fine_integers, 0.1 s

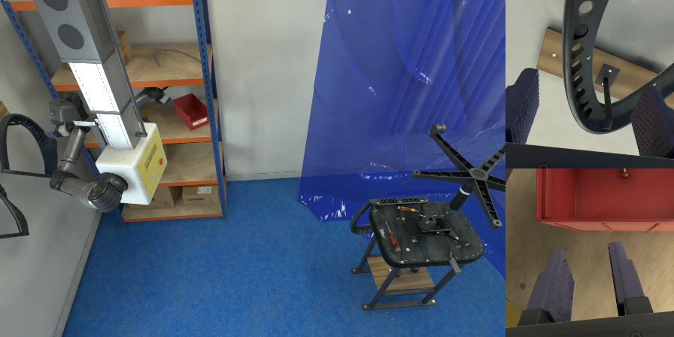R 50 -658 445, -29 -54 -79, -79 61 -13, 33. L 554 -210 538, 99 9 -12, -11 97 -20, 80. Base. Camera -691 1005 1585, 8 -69 -72, -99 -11 -1
4961,-65815,44507,10796,-23225,5298,3337,55436,-20988,53803,-2454,16699,-890,8033,0,0,0

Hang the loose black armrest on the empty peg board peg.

done
